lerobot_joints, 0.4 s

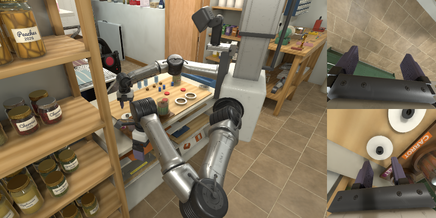R joints 99 -7 -111 48 -68 81 -62, 632 70 105, -1 0 -100, -93 -38 1, 42. L joints 137 95 -111 130 -75 112 -142, 299 449 223, 0 0 -100, 0 -100 0, 94. Torso joints 397. Base. Camera 33 917 756, 32 -77 -56, -92 -38 0
{"right_j1.pos": 98.9, "right_j2.pos": -6.7, "right_j3.pos": -110.9, "right_j4.pos": 47.5, "right_j5.pos": -68.0, "right_j6.pos": 80.5, "right_j7.pos": -61.6, "right_grip.pos": 45, "left_j1.pos": 136.8, "left_j2.pos": 94.8, "left_j3.pos": -110.7, "left_j4.pos": 129.6, "left_j5.pos": -75.5, "left_j6.pos": 112.2, "left_j7.pos": -141.6, "left_grip.pos": 100, "t1.pos": 397.3, "forward.pos": 0.0, "left.pos": 0.0, "turn_left.pos": 0.0}

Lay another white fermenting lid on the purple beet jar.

{"right_j1.pos": 96.5, "right_j2.pos": -7.4, "right_j3.pos": -111.8, "right_j4.pos": 45.7, "right_j5.pos": -69.4, "right_j6.pos": 78.6, "right_j7.pos": -62.2, "right_grip.pos": 45, "left_j1.pos": 136.8, "left_j2.pos": 94.9, "left_j3.pos": -110.6, "left_j4.pos": 129.6, "left_j5.pos": -75.5, "left_j6.pos": 112.2, "left_j7.pos": -141.6, "left_grip.pos": 100, "t1.pos": 397.4, "forward.pos": 0.0, "left.pos": 0.1, "turn_left.pos": 0.0}
